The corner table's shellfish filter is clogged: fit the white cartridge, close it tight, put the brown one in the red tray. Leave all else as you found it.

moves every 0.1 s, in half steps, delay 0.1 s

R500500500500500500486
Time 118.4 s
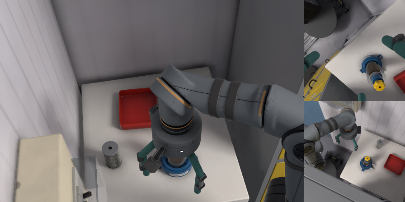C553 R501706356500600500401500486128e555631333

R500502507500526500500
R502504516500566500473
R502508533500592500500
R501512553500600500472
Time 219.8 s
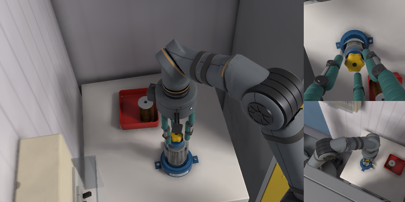C553 R502728395500600501432500426046e545641357

R500500500498394499500
R500500500500394500500
R500500500500394500500
R500500500500394500500
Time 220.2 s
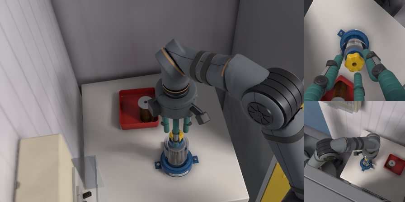C553 R502728395500600500505500400046e545641357

R500500500500394500500
R500500500500420500460
R500500500500464500460
R500500500500496500460
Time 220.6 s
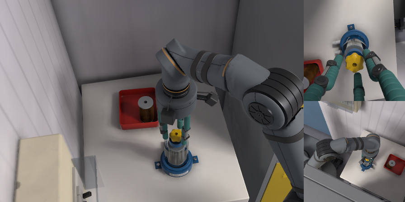C553 R502728395500600500565500424044e546641357

R499500502500508500460
R500500500500530500490
R500500500500570500490e502504501
R500500500500598500490
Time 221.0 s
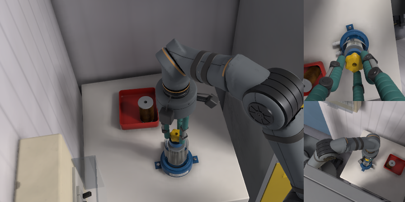C553 R502728395500600500552500414035e546641357

R500500500500606500500
R499500502500606500500
R499500502500604500500
R499500502500604500500
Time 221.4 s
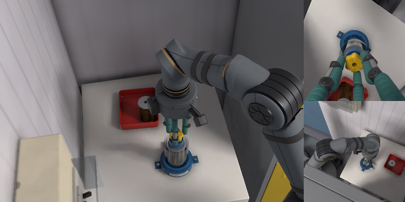C553 R502728395500600500476500403035e546641357

R499500502500606500500
R499500502500606500500
R499500502500606500500
R499500502500606500500
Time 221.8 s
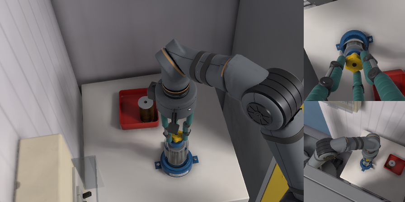C553 R502728395500600500414500449035e545641357

R499500502500606500500e503502502
R499500502500606500500
R500500500500606500500
R500500500500606500500
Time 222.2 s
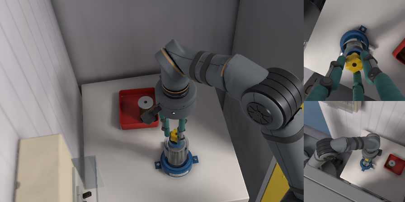C553 R502728395500600500403500526035e545641357

R500500500500606500500
R500500500500606500500
R500500500500604500500
R500500500500606500500
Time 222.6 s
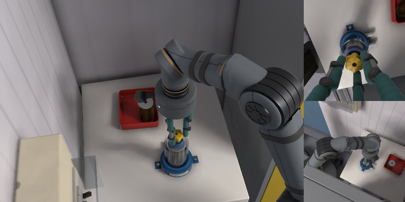C553 R502728395500600500451500587035e544640357

R500500500500606500500
R500500500502606501500
R500500500502608501500
R500500500500586500500
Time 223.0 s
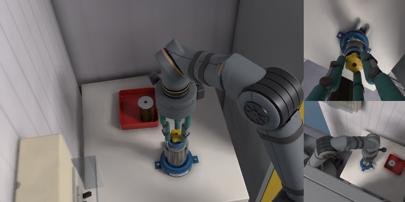C553 R502728395500600500525500597035e544639356

R500500500498544499500
R500500500500516500500
hold
R500500500500508500500
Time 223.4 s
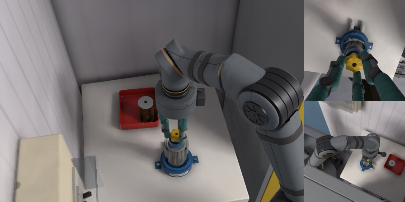C553 R502728395500600500550500587035e543639356

hold
hold
R500500500500506500512
hold
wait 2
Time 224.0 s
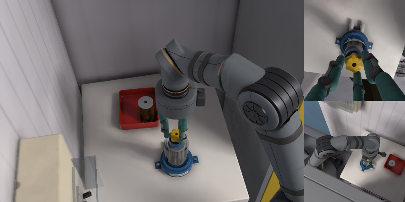C553 R502728395500600500551500586041e543639356

hold
hold
R500490500500500500532
R500474500
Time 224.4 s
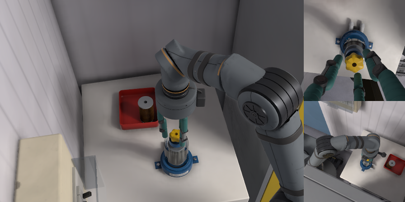C553 R502728395500600500552500585047e543639356

R499450497500500500540
R500424493500500500540
R501412484500500500540
R505418474498500499540
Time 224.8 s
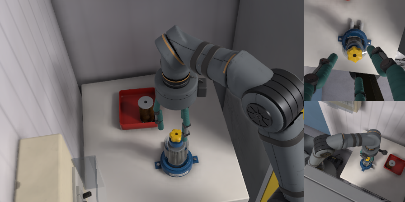C553 R502715394500600501552500585072e544637353

R504434472498500499540
R503456481498500499540
R500476488499500497534
hold
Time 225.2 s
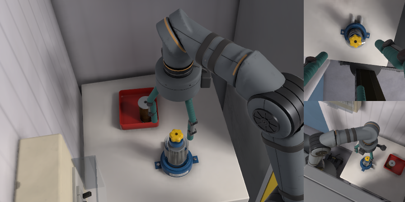C553 R502702389499600500553500585107e546635349

hold
R500500500
hold
hold
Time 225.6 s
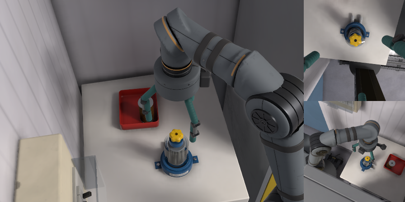C553 R502702389500600500553500585128e545635349

hold
hold
hold
hold
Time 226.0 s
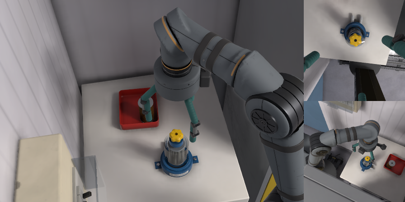C553 R502702389500600500553500585128e545635349

hold
hold
hold
hold
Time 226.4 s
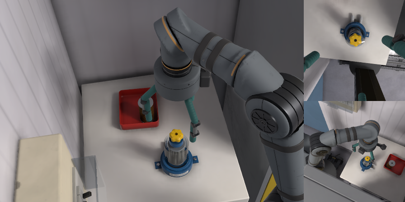C553 R502702389500600500553500585128e545635349

done
